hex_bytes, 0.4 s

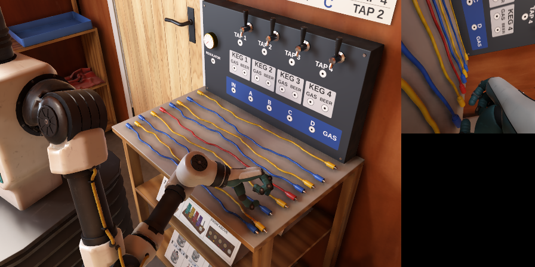R 141 725 693, 57 73 -37, 74 -26 62, 14, tips 17 26 107, 17 68 108, 6 43 74, -10 40 66, -22 39 60. Base. Camera 754, -2 58 81, 100 4 0

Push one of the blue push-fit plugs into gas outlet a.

84B77087C87B770778DB2800800800800800800800800800800800800800800800800800800
